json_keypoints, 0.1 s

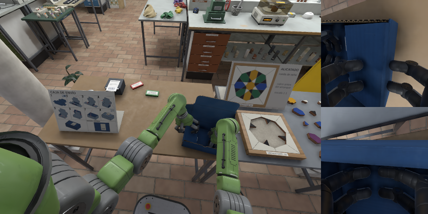R 531 -209 3, 21 -2 -98, -98 3 -21, 10, tips 18 -13 131, 18 13 130, -18 13 130, -18 -13 130. L 532 -56 64, -1 -38 -93, 5 92 -38, 37, tips 18 28 130, 18 -24 129, -18 -25 129, -18 27 129. Base. Camera 103 18 796, 60 14 -79, 22 -97 0
{"right": {"points": [506.0, -206.8, 120.4, 546.1, -209.7, 6.3, 516.8, -208.7, -0.1], "thumb": [18.3, -13.1, 130.6], "index": [18.4, 12.9, 130.5], "middle": [-18.4, 13.2, 130.3], "ring": [-18.4, -12.6, 130.2]}, "left": {"points": [533.2, -10.4, 175.5, 533.1, -29.5, 53.6, 530.3, -82.1, 75.2], "thumb": [18.5, 28.4, 129.9], "index": [18.4, -24.5, 129.3], "middle": [-18.4, -24.5, 129.1], "ring": [-18.4, 27.4, 129.5]}, "base": [0.0, 0.0, 0.000]}

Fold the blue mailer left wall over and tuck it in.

{"right": {"points": [503.2, -205.3, 108.1, 543.6, -209.6, -5.8, 513.3, -208.4, -12.4], "thumb": [18.2, -13.4, 130.6], "index": [18.4, 13.7, 130.7], "middle": [-18.4, 27.4, 140.3], "ring": [-18.4, -12.9, 130.3]}, "left": {"points": [532.3, -27.4, 164.5, 532.7, -29.9, 41.2, 529.8, -85.1, 55.5], "thumb": [18.5, 27.1, 129.7], "index": [18.4, -25.5, 130.3], "middle": [-18.4, -24.9, 130.1], "ring": [-18.4, 26.4, 130.5]}, "base": [0.0, -0.1, 0.000]}
